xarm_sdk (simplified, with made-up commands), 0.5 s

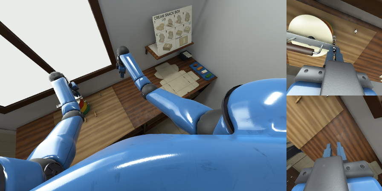R 669 15 317, 6 21 -98, 98 -20 1, 20. L 623 413 237, 1 0 -100, 41 -91 1, 10. Base. Camera 94 -17 933, 48 -13 -87, -25 -97 0
right.set_servo_cartesian([669.1, 15.1, 317.1, 179.2, -12.2, 78.7])
right.set_gripper_position(180)
left.set_servo_cartesian([622.7, 412.8, 236.6, 179.7, -0.3, 24.2])
left.set_gripper_position(92)
base.move(0.0, 0.0, 0.0)

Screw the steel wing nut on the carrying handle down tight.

right.set_servo_cartesian([668.9, 15.2, 317.4, 179.2, -12.2, 78.7])
left.set_servo_cartesian([623.5, 412.4, 236.2, 180.0, -0.2, -39.3])
left.set_gripper_position(89)
